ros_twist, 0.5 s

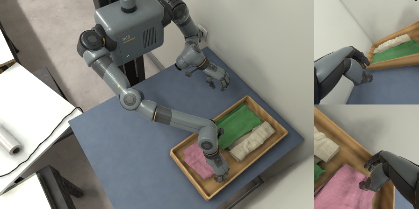R 750 8 850, -9 -1 -100, 99 8 -9, 45, tips 17 16 124, 26 78 125, 6 78 125, -15 78 121. L 450 244 944, 27 17 -95, -79 -53 -32, 29, tips 16 -24 124, 26 -70 125, 6 -70 125, -15 -70 121. Base. Camera 863 -362 1938, -43 26 -87, 54 84 -1

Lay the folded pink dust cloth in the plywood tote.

right_twist: {linear: {x: -0.006, y: -0.002, z: 0.065}, angular: {x: 0.03, y: -0.16, z: 0.00}}
right_gripper: {position: 0.049}
right_thumb: {thumb_x: 0.000, thumb_y: -0.003, thumb_z: 0.000}
right_index: {index_x: 0.001, index_y: 0.004, index_z: 0.000}
right_middle: {middle_x: 0.000, middle_y: 0.004, middle_z: 0.000}
right_ring: {ring_x: -0.001, ring_y: 0.003, ring_z: 0.000}
left_twist: {linear: {x: 0.000, y: 0.000, z: 0.000}, angular: {x: 0.00, y: 0.00, z: 0.00}}
left_gripper: {position: 0.029}
left_thumb: {thumb_x: 0.000, thumb_y: 0.000, thumb_z: 0.000}
left_index: {index_x: 0.000, index_y: 0.000, index_z: 0.000}
left_middle: {middle_x: 0.000, middle_y: 0.000, middle_z: 0.000}
left_ring: {ring_x: 0.000, ring_y: 0.000, ring_z: 0.000}
cmd_vel: {linear: {x: 0.000, y: 0.000}, angular: {z: 0.000}}
